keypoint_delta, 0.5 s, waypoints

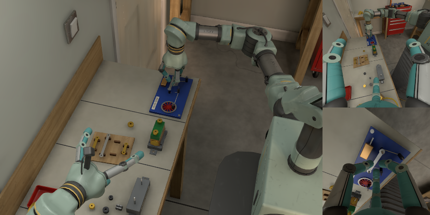R 55 1107 1154, -4 100 -2, 96 3 -27, 16, tips 0 -16 146, 14 8 146, -14 8 147. L -119 817 578, 40 34 85, 87 -42 -24, 142, tips 0 82 147, 71 -41 147, -71 -41 147. Camera 1158, 1 74 67, 100 -1 0

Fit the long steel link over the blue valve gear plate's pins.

R459466358411452569413486574t500500500i500500500m500500500 L500500500500500499500500499
